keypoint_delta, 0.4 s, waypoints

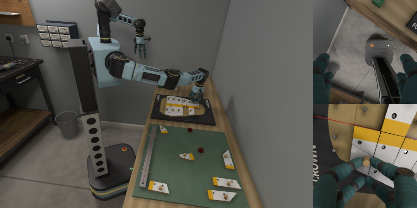R 319 629 1064, -2 99 11, -100 -1 -10, 9, tips 19 -10 131, 19 15 131, -19 7 131, -19 -7 131. L -113 386 1347, 0 100 0, 40 0 -91, 112, tips 19 66 131, 19 -66 131, -19 -66 131, -19 66 131. Base. Camera 678, 3 54 84, 100 -5 0

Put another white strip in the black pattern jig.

R500480501509500500490500498t500494500i500506500m500506500r500494500 L500500500500500500500500500 B500500500
